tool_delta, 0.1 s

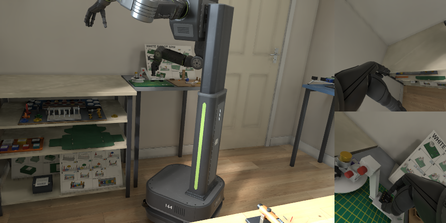R -83 340 2076, 0 100 2, -32 -1 95, 13, tips 13 20 105, 13 53 106, 6 38 53, -8 35 47, -18 35 42. L -344 10 1434, 0 100 0, 87 0 -50, 81, tips 13 10 103, 18 -89 104, 3 -90 105, -11 -90 102, -24 -88 86. Base. Camera 1205, 2 29 96, 100 -6 0

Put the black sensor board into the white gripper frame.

R504501510500501500487t501515496i502485495m500500500r500500500l500500500 L500500500 B500500500
